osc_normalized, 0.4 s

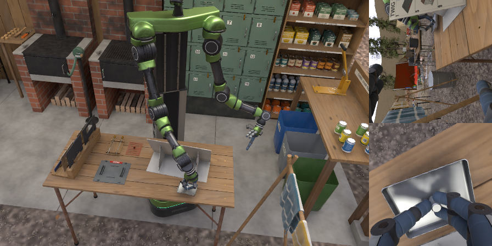R 571 -75 39, -7 -7 -99, -73 -68 10, 1, tips 0 -7 144, 12 12 146, -12 12 146. L 413 420 159, 53 -81 -24, -14 20 -97, 126, tips 0 75 145, 12 -74 147, -12 -74 147. Base. Camera 1674 -557 1565, -72 28 -64, 33 94 4

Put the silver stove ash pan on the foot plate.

[0.000, 0.000, 0.015, 0.000, 0.000, 0.000, 1.00, 0.000, 0.000, 0.000, 0.000, 0.000, 0.000, 0.000, 0.000, 0.000, 0.000, 0.000, 0.000, 0.000, 0.000, 0.000, -1.00, 0.000, 0.000, 0.000, 0.000, 0.000, 0.000, 0.000, 0.000, 0.000, 0.000, 0.000, 0.000]
